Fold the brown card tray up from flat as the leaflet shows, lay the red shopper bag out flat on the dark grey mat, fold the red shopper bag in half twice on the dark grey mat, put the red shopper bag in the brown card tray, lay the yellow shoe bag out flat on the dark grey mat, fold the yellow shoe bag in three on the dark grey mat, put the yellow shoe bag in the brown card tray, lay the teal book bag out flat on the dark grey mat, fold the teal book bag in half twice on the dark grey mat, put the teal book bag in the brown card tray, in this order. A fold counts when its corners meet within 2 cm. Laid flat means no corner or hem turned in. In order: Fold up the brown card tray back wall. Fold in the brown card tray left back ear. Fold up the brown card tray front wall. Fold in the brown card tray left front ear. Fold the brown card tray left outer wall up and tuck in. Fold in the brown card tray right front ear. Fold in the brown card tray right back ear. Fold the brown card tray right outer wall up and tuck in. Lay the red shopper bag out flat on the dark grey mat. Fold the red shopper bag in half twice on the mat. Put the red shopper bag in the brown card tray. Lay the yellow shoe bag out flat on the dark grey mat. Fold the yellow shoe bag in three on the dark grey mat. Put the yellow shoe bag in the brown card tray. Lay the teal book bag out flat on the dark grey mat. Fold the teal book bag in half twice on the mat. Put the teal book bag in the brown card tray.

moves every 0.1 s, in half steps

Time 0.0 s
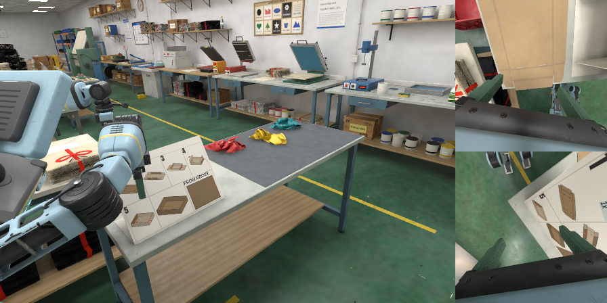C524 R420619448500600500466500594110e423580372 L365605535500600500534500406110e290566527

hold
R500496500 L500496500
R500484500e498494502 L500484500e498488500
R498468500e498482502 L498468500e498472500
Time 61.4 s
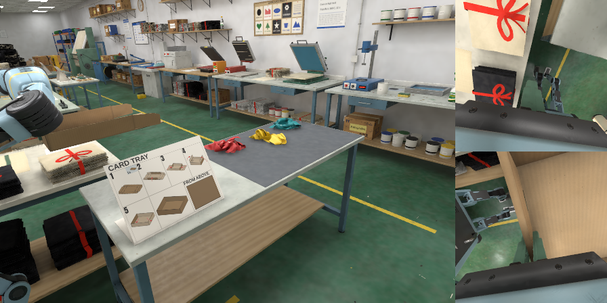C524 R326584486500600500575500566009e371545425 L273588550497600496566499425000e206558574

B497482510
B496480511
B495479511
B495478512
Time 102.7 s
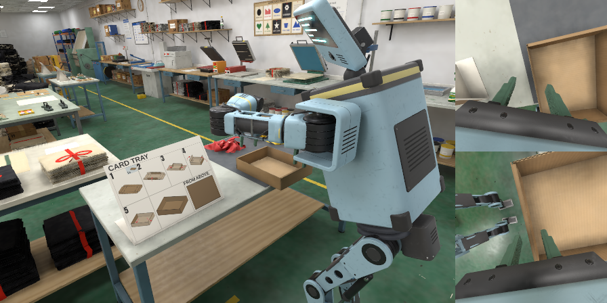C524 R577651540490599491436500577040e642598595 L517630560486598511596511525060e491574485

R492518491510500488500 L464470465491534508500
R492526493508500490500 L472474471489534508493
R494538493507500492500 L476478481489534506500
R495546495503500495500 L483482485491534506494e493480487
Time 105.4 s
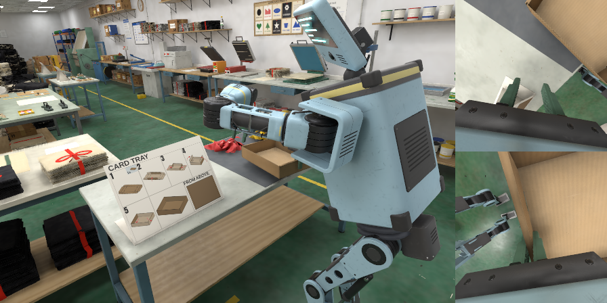C524 R577654542500600500452500588009e634600593 L505617549478598504582521447044e487564476

R520492539502546500500 L495498497496510501500
R521494541500548500500 L497498496496510503500
R523496542500548500500 L497498496498510502500
R523496542502548500500 L497498496498510500500
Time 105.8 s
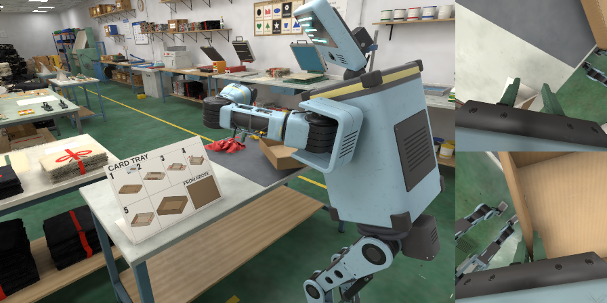C524 R581653551500600499486501599009e644600595 L505617549477597504578521440044e487564476

R523494540502548500500 L495498497496510501500
R523494540500548500500e543490509 L495498495496510501500
R521496543500548502500e542488508 L495498497496510501500
R521496543502548502500 L495496497496510501500
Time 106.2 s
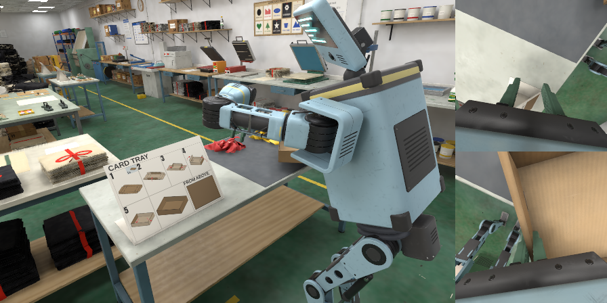C524 R586652559500600499519501598009e654598597 L504616548477597503573519435044e486564475

R523494542502548500500 L497496496498510502500
R523494540502546500500 L497498496498510502500
R521494541502548500500 L495498497496510501500
R521496543502548500500 L495498497496510501500
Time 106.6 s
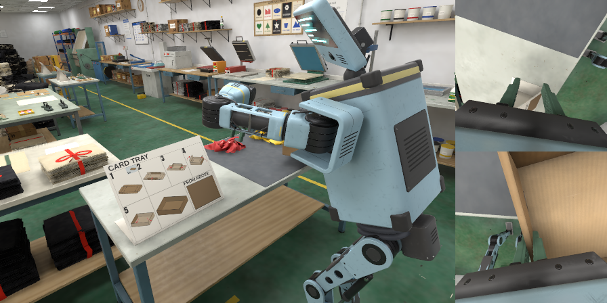C524 R591651569500600500558500581009e663597597 L503615547476597502567518428044e486563475

R523496542502548500500 L495498497496512501500
R522494538500544500500 L495498497496510501500
R513496524500528498500 L497498496
L500498498500502500500
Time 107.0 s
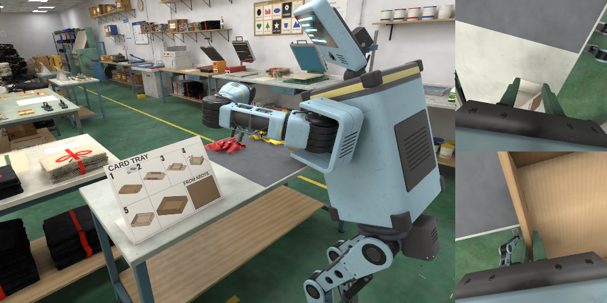C524 R595650575500600500578500563009e669596597 L502615546476597502563517424044e486563474

hold
hold
hold
B506496500
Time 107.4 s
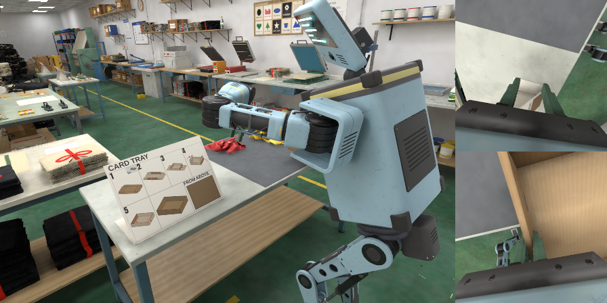C524 R595650575500600500577500564009e669596597 L502615546476597502562517424044e486563474

B516489500
B527481501
B535475501
B541471501
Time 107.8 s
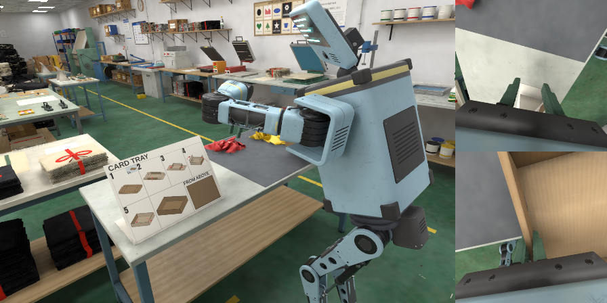C524 R593650588500600500577500564009e668596609 L501615559476597502562517424044e485563486

B545468501
B545469502
B542471501
B537474501
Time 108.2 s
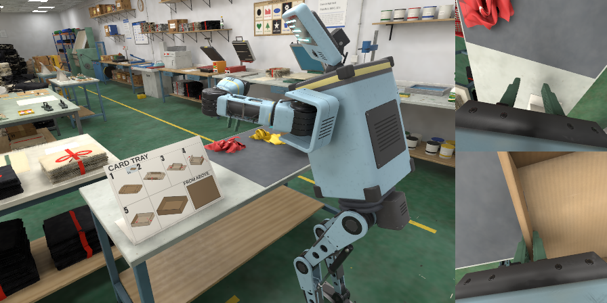C524 R591650614500600500577500564009e666596633 L499615585476597502563517424044e483563510

B529480501
B518487501
B508495500
hold
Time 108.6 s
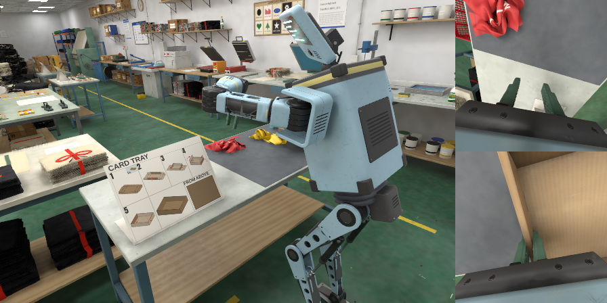C524 R590650623500600499577500564009e664596645 L498615594476597502563517424044e482563521

hold
hold
hold
hold
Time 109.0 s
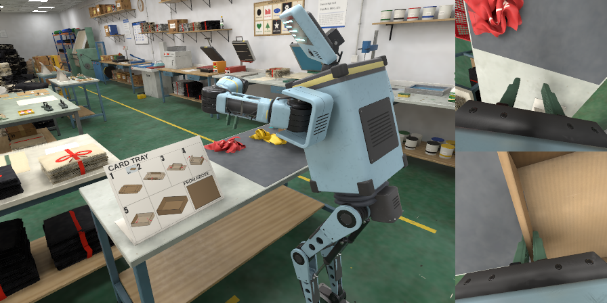C524 R590650622500600500577500564009e664596644 L498615593476597502563517424044e482563520

hold
hold
R530514516
R560528532
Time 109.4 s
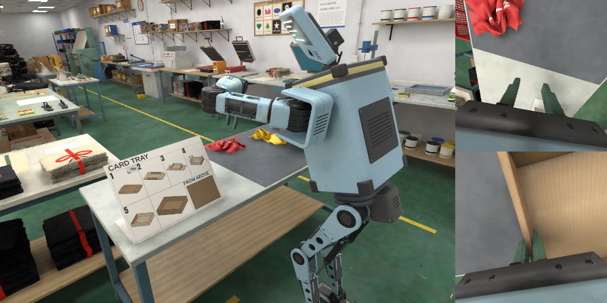C524 R594652625500600500577500564009e667596644 L498615593476597502563517424044e482563520

R571532538
R569530539
R569532539
R565532536
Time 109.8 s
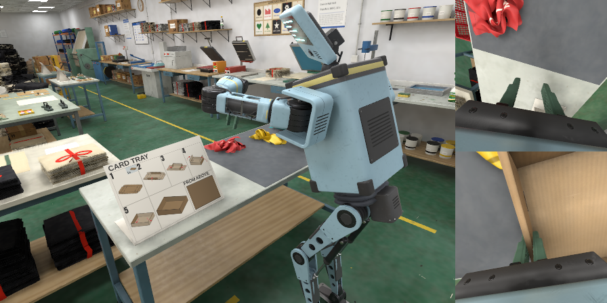C524 R610659633500600500577500564009e685594640 L498615593476597502563517424044e482563520

R546534525
R526536515
R509528506
R502516502502500500510
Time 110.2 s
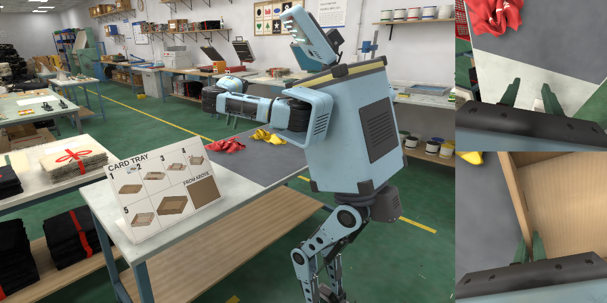C524 R615666636500600500577500564009e690594637 L498615593476597502563517424044e482563520

R500508500502500500506
hold
hold
R500498498500500500513
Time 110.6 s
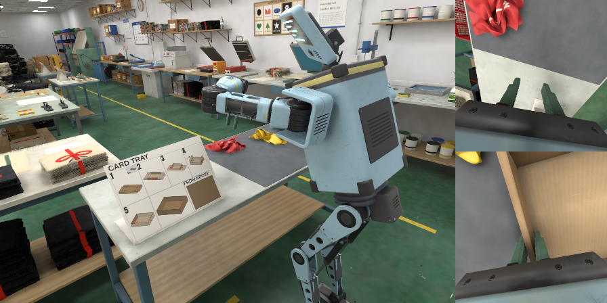C524 R615667636500600500577500564015e690594637 L498615593476597502563517424044e482563520

hold
hold
hold
R500496502500500500507
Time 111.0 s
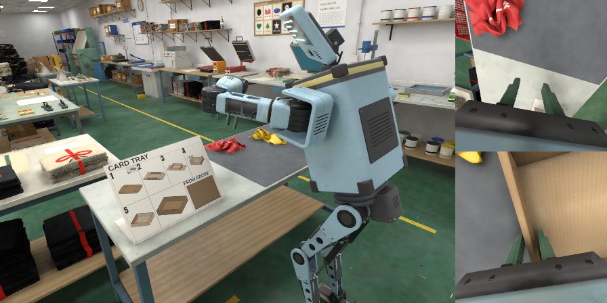C524 R615667636500600500577500564034e690594637 L498615593476597502563517424044e482563520

R500480500
R500462500
R500444500
R500430500
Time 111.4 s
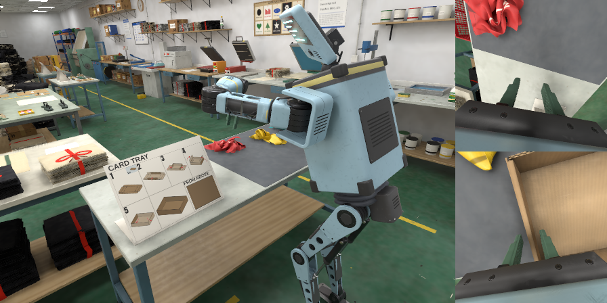C524 R615657636500600500577500564035e691591637 L498615593476597502563517424044e482563520

R500426500e505468505
R500432500
R500458500
hold
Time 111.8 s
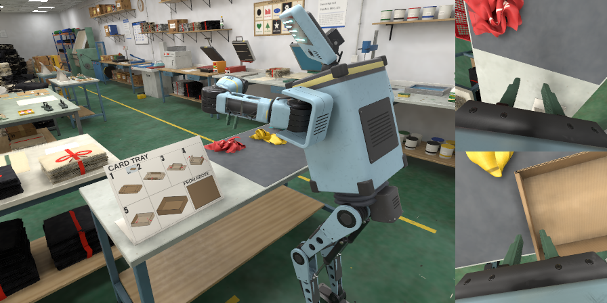C524 R615645636500600500577500564035e692586638 L498615593476597502563517424044e482563520

R500500500
hold
R496498499 L496498503502498500500
R478482501500502502500 L480492514507488496500
R458464503503504504500 L463486526514476491500
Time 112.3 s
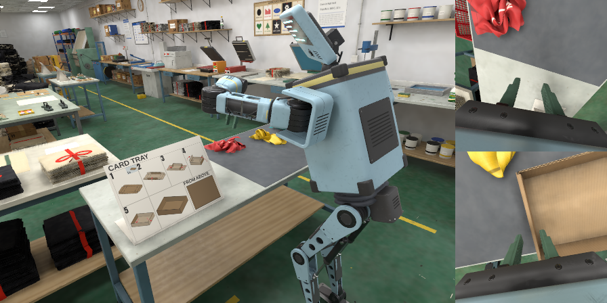C524 R613643636500600500577500564035e690586639 L496614594477597503566518427044e482563520

R447458503505504503500 L454482534518470490500
R446458503503504504500 L452482534518470490503
R447456503503504504500 L454480534518470490500
R449458502505504503500 L454482534518472490500
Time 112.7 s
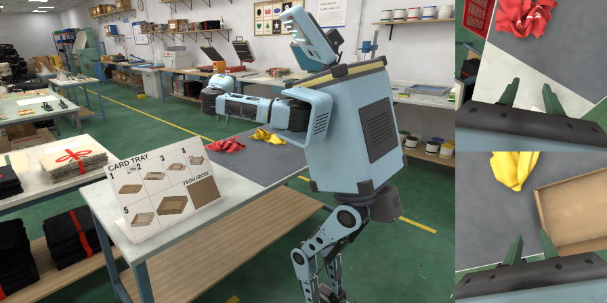C524 R601634636497600503579500561035e680586643 L486610601483598512582521447047e482564519

R446460503505504503500 L456482534518472490500
R444462506503502504500 L457482531517474492500e503494505
R442462508505504505500 L459482531515474493500
R437462509507504505503 L461482529515474493500
